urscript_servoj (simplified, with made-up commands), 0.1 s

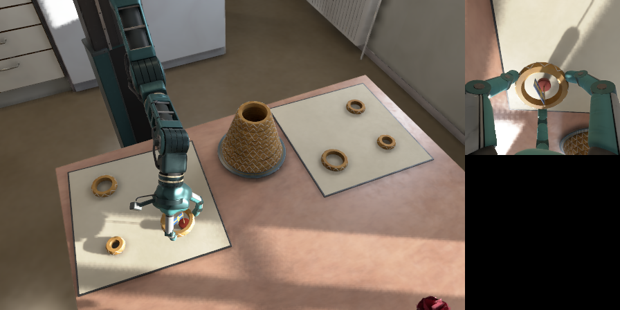R joints 12 44 54 -20 -63 -149, 648 -160 69, 0 0 -100, -76 65 0, 85, tips 0 -53 152, 44 25 152, -43 25 152. Torso joints 782. Base. Camera 1141 -309 948, -52 35 -78, 55 83 0
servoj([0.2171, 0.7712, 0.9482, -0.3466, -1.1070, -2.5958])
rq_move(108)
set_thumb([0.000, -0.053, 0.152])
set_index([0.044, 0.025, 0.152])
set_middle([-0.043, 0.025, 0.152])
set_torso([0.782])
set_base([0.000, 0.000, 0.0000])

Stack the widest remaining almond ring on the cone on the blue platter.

servoj([0.2121, 0.7816, 1.0685, -0.3303, -1.2353, -2.6372])
rq_move(133)
set_thumb([0.000, -0.043, 0.152])
set_index([0.031, 0.018, 0.151])
set_middle([-0.031, 0.018, 0.151])
set_base([0.000, 0.000, 0.0004])
